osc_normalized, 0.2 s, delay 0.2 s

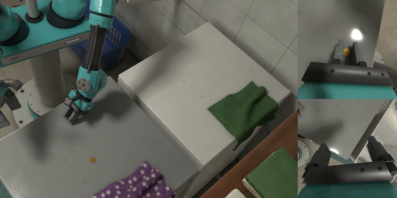R 611 -271 1060, 59 19 -79, 74 -51 43, 94. L 599 -69 872, 18 -67 -72, -97 -25 0, 21. Camera 1279 -252 2089, -42 35 -83, 49 87 12

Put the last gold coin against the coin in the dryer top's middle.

[0.000, 0.000, 0.000, 0.000, 0.000, 0.000, -1.00, 0.138, 0.004, 0.093, -0.001, 0.002, 0.021, 1.00]
